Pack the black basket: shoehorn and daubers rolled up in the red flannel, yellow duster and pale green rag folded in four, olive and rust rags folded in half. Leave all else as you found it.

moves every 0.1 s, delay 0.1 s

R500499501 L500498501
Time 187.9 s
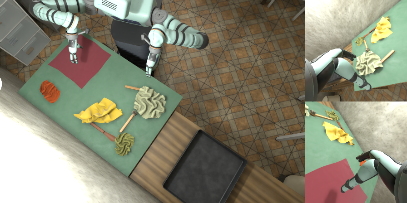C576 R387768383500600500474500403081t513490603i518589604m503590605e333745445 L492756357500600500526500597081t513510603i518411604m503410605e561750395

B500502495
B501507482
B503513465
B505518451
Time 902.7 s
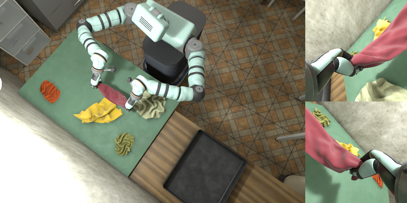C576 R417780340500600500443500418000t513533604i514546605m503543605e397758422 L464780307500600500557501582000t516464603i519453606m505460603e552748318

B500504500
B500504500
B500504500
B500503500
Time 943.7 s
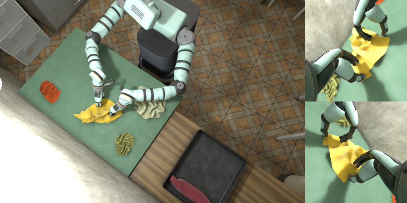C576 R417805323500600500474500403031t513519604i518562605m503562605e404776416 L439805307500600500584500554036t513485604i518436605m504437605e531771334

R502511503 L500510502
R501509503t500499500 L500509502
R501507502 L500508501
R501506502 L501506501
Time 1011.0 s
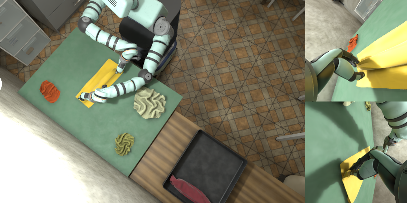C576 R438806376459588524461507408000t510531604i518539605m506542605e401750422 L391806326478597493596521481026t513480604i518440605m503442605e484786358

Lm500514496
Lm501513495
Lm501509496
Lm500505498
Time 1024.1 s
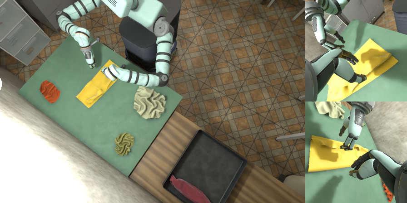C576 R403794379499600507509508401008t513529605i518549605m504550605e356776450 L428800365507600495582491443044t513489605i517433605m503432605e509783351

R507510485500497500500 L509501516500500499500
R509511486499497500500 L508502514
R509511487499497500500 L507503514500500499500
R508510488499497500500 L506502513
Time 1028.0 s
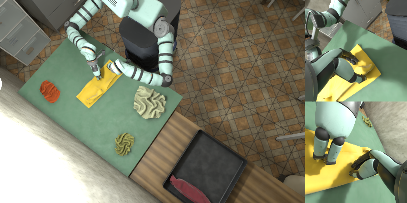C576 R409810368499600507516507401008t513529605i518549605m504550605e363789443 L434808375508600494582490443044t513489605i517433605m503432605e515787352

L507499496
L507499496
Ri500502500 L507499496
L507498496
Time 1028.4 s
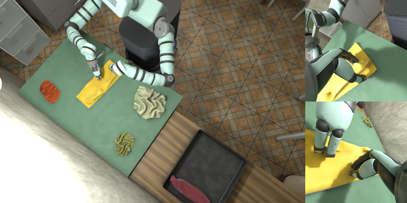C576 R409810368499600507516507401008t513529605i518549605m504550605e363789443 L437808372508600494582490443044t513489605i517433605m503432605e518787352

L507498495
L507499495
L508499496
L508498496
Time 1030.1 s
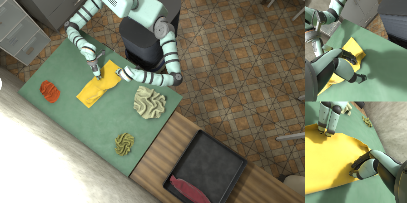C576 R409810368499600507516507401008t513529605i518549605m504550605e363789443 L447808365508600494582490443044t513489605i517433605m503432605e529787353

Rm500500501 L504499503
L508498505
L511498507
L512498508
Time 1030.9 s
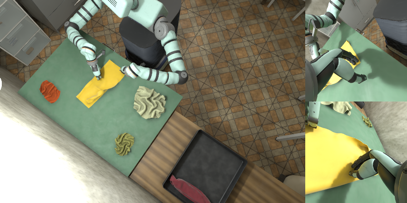C576 R409810368499600507516507401008t513529605i518550605m504549606e363789443 L455808369508600494582490443044t513489605i517433605m503432605e537784355

L492491500
L489493496499500500500
L488496493
L489499492
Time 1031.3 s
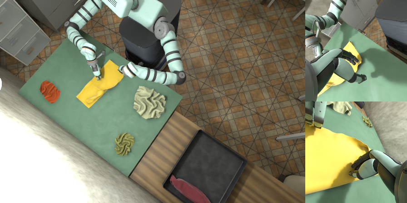C576 R409810368499600507516507401008t513529605i517550606m503550605e363789443 L450805368508599494582490443044t513489605i517433605m503432605e532784354

Rm501500500 L490500491
L489500490499500501500
L489500490498500501500
Ri501503500 L490500491
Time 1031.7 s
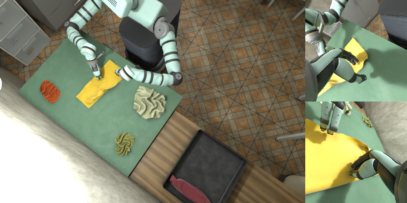C576 R409810368499600507516507401008t513529605i518550606m504550605e363789443 L446806363508599493582490443044t513489605i517433605m503432605e528785353

L490500491499500501500
L489500491499500501500
L490500490
Ri500502501 L490500490498499501500
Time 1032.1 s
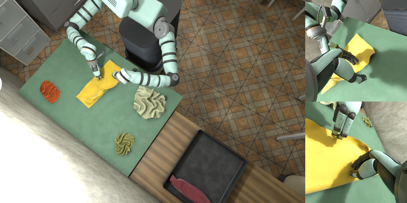C576 R409810368499600507516507401008t513529605i518550605m504550605e363789443 L441807358507599492582490443044t513489605i517433605m503432605e523786352

L491500490
L492501489498498501500
L491501489
L491501489498499501500
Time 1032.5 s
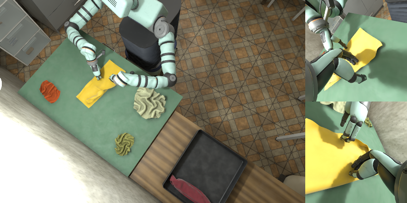C576 R409810368499600507516507401008t513529605i518550605m504550605e363789443 L437808353506599490583489445044t513489605i517433605m503432605e519786352

L491500489498498501500
Ri500502501 L492499489498498501500
L492499489498498501500e489506501
Rm499501500 L492499489499498501500
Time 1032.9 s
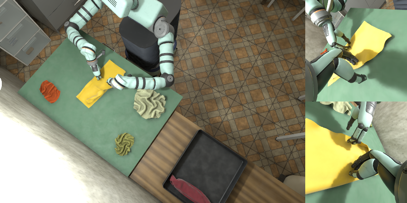C576 R409810368499600507516507401008t513529605i518550605m504550605e363789443 L433808347505599488584489448044t513489605i517433605m503432605e516787352

L492499489499498501500
L491498489498498501500
L491498489498497501500
Rm501500500 L492498489498497501500
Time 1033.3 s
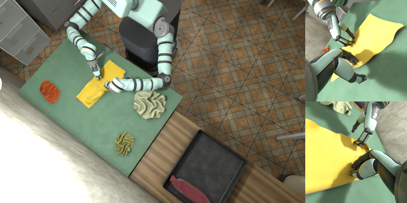C576 R409810368499600507516507401008t513529605i518550605m503550605e363789443 L429808342504599487586490451044t513489605i517433605m503432605e511788352

L492499489498498501500
L492498489498498501500
L492498489498498501500
L492499489498498501500
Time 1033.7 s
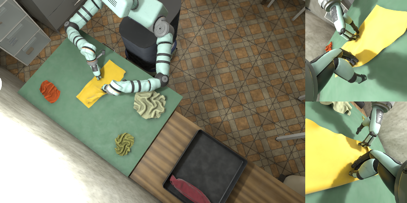C576 R409810368499600507516507401008t513529605i518549605m504550605e363789443 L425808336504599484588489454044t513489605i517433605m503432605e507787352

L491499489498497501500
L491498489498497501500
L490498490498497501500
L489498491497496501500
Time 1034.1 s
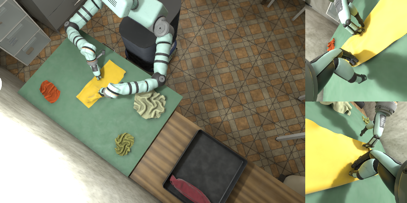C576 R409810368499600507516507401008t513529605i518549605m504550605e363789443 L421808331503598482590490458044t513489605i517433605m503432605e503787353

L489498492497495501500
L489498492497495501500
L489499492498495502500
L489498492498495502500
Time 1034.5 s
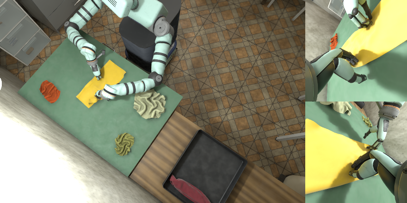C576 R409810368499600507516507401008t513529605i518550605m504550605e363789443 L416808327503598480593490465044t513489605i517433605m503432605e498786353

L490498493497496501500
Ri499503500 L493498495498497500500
L497498498
R500500501 L499498500499499501500
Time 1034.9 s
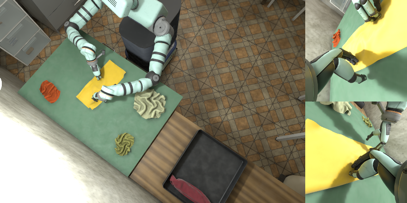C576 R409810368499600507516507401009t513529605i517550605m504550605e363789443 L413808324504597478595489469044t513489605i517433605m503432605e495785354

hold
Ri501502501
R500499501t500497500i501505501m499503501 Lt500498500i500503500m500503500
R501494501500501500500t500491500i501512501m499510501 L500496501501501500500t500497500m500502500
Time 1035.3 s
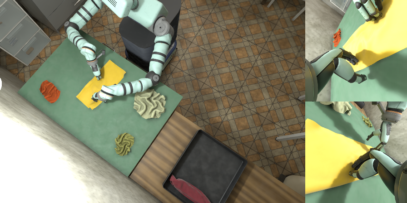C576 R409810368499600507516507401009t513528605i517550605m504550605e363789443 L413808324503597477595490470043t513489605i517433605m503433605e495785354

R502488502500503500500t500487500i500519500m499517500 L500493501502501501500t501486498i500510499m500505499
R503482502500504500500i500513499m500512499 L499489501503500503500t500497500i500502500m500502500
R506479502500505500500i500504499m501505499 L498488500503500503500t501489498i500508499m500505499
R513482501500508500500t500497500i500498500 L497491500503501502500t499505500i500497500m500501500
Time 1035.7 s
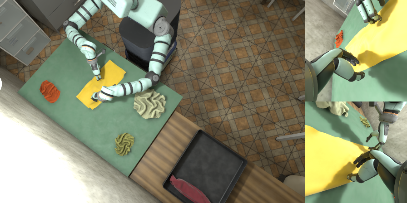C576 R410803368499600507510507401036t513517605i518566605m503565605e363783442 L412805324500598481595494469030t513481604i517439605m503437605e494784354

R518488501500510500500 L496495501502500501500m500499500
R521493501500511500500 L496496501502500501500t499506501m500498500
R522495501500511500500 L497496500502500501500t500503501
R523496501499511500500 L497497500
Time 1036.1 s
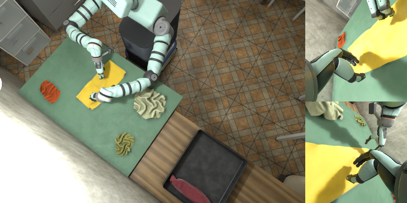C576 R419800368500600508494508400036t513515605i518564605m504564605e368777437 L410803323498599485595497468036t512485604i517437605m503436605e492783354

R523497501499510500500 L496497501501499500500
R522497501500510500500 L496497501502500501500
R522496501500511500500 L496498501502500501500
R523496501500511500500 L496498501
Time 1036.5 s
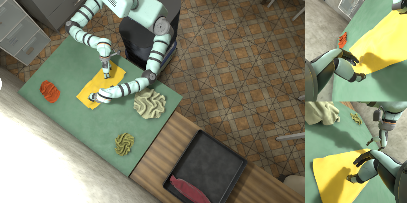C576 R429800368501600507477507403036t513515605i518564605m504564605e375770431 L408803323498599488595498469036t513485605i517437605m503436605e489782355

R523497501500511500500 L496498501501499501500
R522498501500511500500e520493489 L495498501502500501500
R521500501499511500500 L495498501502500500500
R520505502498511500500 L493500500503500500500
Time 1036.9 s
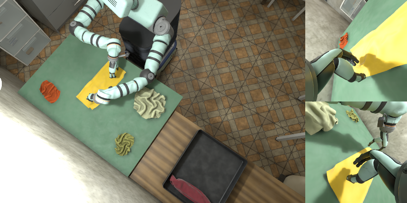C576 R439800368502600506461507408036t513515605i518564605m504564605e384765426 L406803323497599490595500469036t513485605i517437605m503436605e486780356

R517509502498511501500 L491502500503500499500
R513510501498509501500 L493502500502500499500
R511507501498507501500 L495501501502500499500
R506503502
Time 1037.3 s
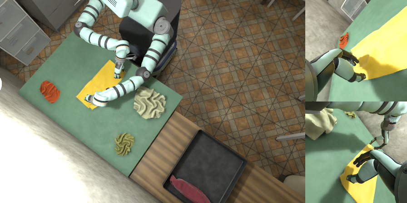C576 R445804368501600504448504415036t513515605i518564605m504564605e391762423 L402805322498600495595500469036t513485605i517437605m503436605e480778358

R502499502499501500500
hold
hold
hold
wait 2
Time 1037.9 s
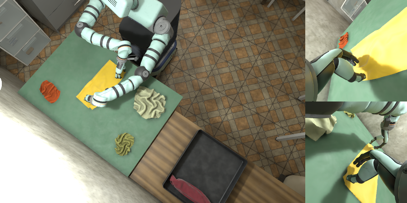C576 R446804368501600503447503415036t513515605i518564605m504564605e392762423 L402804322498600495595500469036t513485605i517437605m503436605e480778358

L501498503
hold
hold
R500503501 L501502503
R500508501 L501507503
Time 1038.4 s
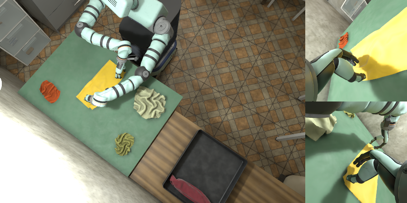C576 R446805368501600503447503415036t513515605i518564605m504564605e392763423 L402805323498600495595500469036t513485605i517437605m503436605e480778358

R500510502 L501509502
R500509502499500500500 L501509502
R500508502 L501507502
R500506501 L501505502
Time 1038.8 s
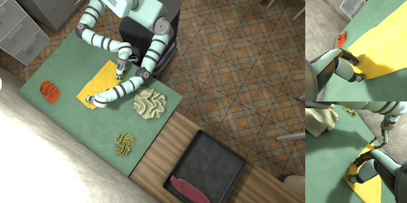C576 R446810368501600502447502415036t513515605i518564605m504564605e391766422 L402810322498600495595500469036t513485605i517437605m503436605e481781358

R500502501499500501500 L501503502
hold
R500502501m500500501
Li501499501m500500501
Rt500503500i500497500m500498501 L500501502t500496500i501502501m500502501
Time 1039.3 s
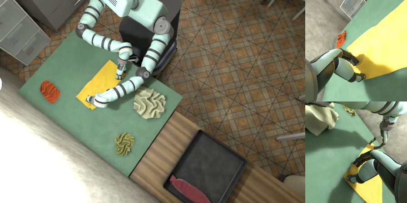C576 R446810368500600501447501415036t513515605i518564605m504564605e392766422 L402810323498600495595500469036t512485605i517437605m503436605e481781358

R499502500t500506500i500495500m500496501 L499501502t500494500i501504500m500504500
R499502499m500495500 L498502502i500505500m500505500
R498502499t500506500i500495500m500495500 L498502502t500495500i500505500m500505500
R498502499t500506500i500495500m500495500 L498501503t500495500i500505500m500505500
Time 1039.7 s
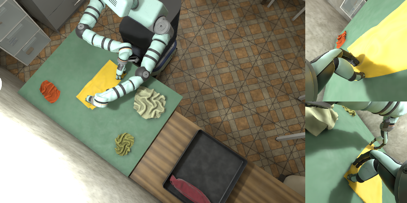C576 R445810367500600501447501415029t512519605i518560605m504560605e391766422 L401810323498600495595501469027t512481605i517441605m503441605e480781359

R498502498t500506499i500495500m500495500 Lt500495500i500505500m500505500
R498502498t500507499i500495500m500495500 L498502502t500495500i501505500m500505500
R498502499t501507499i500494500m500495500 L498502502t500494500i501505500m500505500
R498502499i500495500m500496500 L498502502t500494500i500505500m500505500
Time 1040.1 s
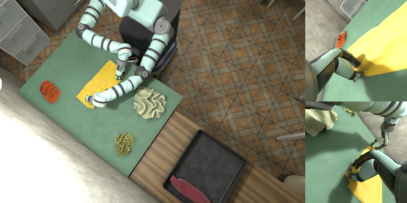C576 R444810366500600501447501415018t512524604i518555605m504555605e391767422 L400810323498600495595500469018t513477605i518446605m503446605e478781359

R499502499t500504500i500494500m500496500 L498502502t500492499i500505500m500505500
R499502499t500504500i500494500m500496500 L498502502t499497499i500505500m500505500
R499502500501500499500t500504500i500494500m500496500 L499502502i500506500m500506500
Rt500505500i500493499m500496500 Lt499498499i500506500m500506500
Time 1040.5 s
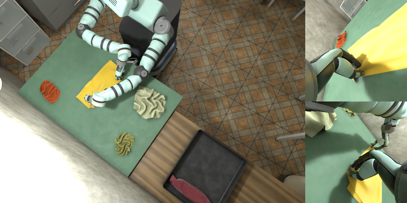C576 R444810365501600501447501415009t513528604i518549606m504550605e391767422 L399810324498600495595500469011t513475605i518451606m503452606e477780360

Rt500504500i500499499m500495500 Li500506500m500506500
Rt500505500m500495500 Li500502499m500506499
Rt500505500m500495500 Li500501499m500507499
Rt500506500m499500500 Lt500491498i500508497m500503498
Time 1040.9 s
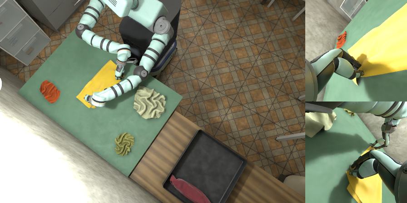C576 R444810365501600501447501415004t513531605i518548605m504547606e391767422 L399810324498600495595500469006t513476605i517456606m503458606e477780360

Rt500507499m500500499 Lt502478492i499515493m501506496
Rt500508499 Lt504467485i498520489m501510494
Ri500499500m500498500 Lt504465482i498520488m501511494
Rt502518493i499490497m500493498
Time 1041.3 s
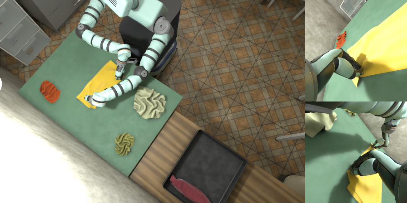C576 R444810365501600501447501415001t512535606i518549605m503549605e391767422 L400810324498600495595500469000t513473604i517461605m504460605e478780360

R500501500t504529484i499482492m501489495 L500499501
R500499501t505532479i499480489m501487493 L500498501t504465482
R499496501t506528482m501490495 L500497502i497522487m501511493
R500496502t506526483 L501496503m501512493
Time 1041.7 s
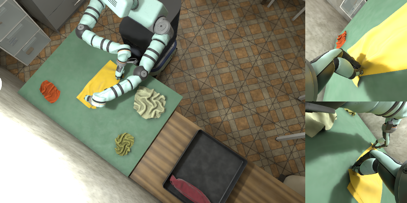C576 R444810365501600502447502415000t511544602i517546604m505544604e391767422 L399810323499600495595500469000t513472604i517460605m504460605e477780360

Rt506525483
R500496502i499481490m498491495 L501496503t504465482
R499494502500499500500 L500494503
R498491502 L500492503499499500500
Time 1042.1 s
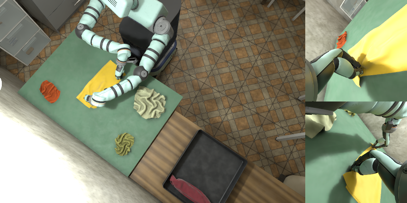C576 R444809365501600502448502415000t511545602i518545604m504544604e391766423 L399808324498600495595500469000t513472604i518460605m503460605e477779360

R498490503501499500500 L499491504
R499490503501498499500t506524484 L499490504499500501500
R499490503 L499490504
R499491503500499500500t505520488i499487493m501493496 L500491503
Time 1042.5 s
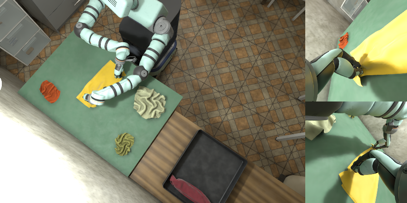C576 R443805366502600503449503414000t511545601i518543603m503544604e390763423 L398805324498600494595500469000t513472604i518460605m503460605e478778360

R499495502t503512493i500492497m501496499
Rt502504497i501497499m500498500
Rt501496500i502503501m500501501
Rt500496500i500503501
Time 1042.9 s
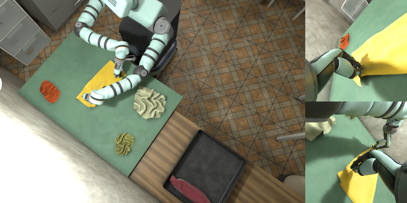C576 R443804366501600503450503414000t511543602i519545604m503544604e389763423 L398804324498600494595500469000t513472604i518460605m503460605e477777360

Rt500497500i500502501m500502501 L501498503499500500500
hold
R500499501t500493502i500504501m499505501 L501499502
R500500500500501500500t499480503i501512501m499510501
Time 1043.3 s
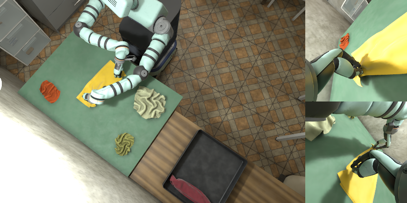C576 R443804366501600503450503414000t512540602i519548606m503546605e390763423 L398804324498600493595500469000t513472604i518460605m503460605e478778359

R501501499500502500500t500471502i500520501m500520501e503508498
R501500499500503500500t500475501i499518500m501515500
R500500499m501514500
R501501500499502500500
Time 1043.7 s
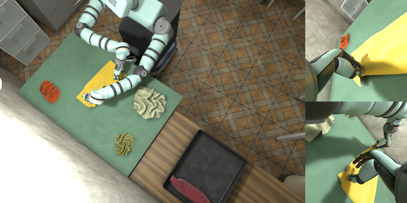C576 R443805365501600503447503415042t511512604i519568606m503565606e391764423 L398804324498600493595500469000t513472604i518460605m503460605e478778360

R501501500499503500500t501497500
R501500500t501499500i499500499m501501499
R500500500499502500500
R500500500
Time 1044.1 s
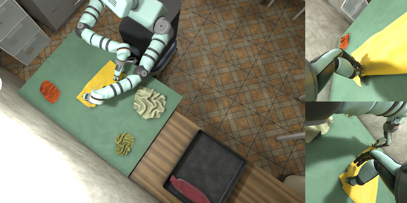C576 R443806364501600502444502417046t512509604i518569605m504568605e392764422 L398804324498600493595500469000t513472604i518460605m503460605e478778360

R500500500500501501500
hold
hold
hold
